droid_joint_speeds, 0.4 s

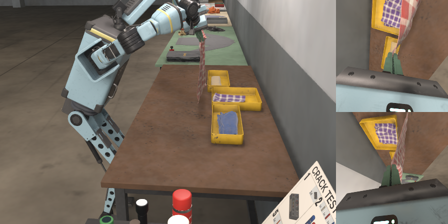R joints 148 45 -94 81 -54 76 124, 573 -198 397, 28 56 -78, -94 0 -34, 2. L joints 143 23 -78 75 93 -105 -37, 572 130 402, 34 -2 -94, -94 0 -34, 2. Torso joints 417. Base. Camera 617 -1960 701, -11 92 -37, 99 12 -1

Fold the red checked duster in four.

[0.00, 0.01, 0.00, 0.00, 0.01, -0.01, 0.02, 1.00, 0.04, 0.00, -0.04, -0.01, 0.03, 0.02, -0.01, 1.00, -0.002, 0.000, 0.000, 0.000]
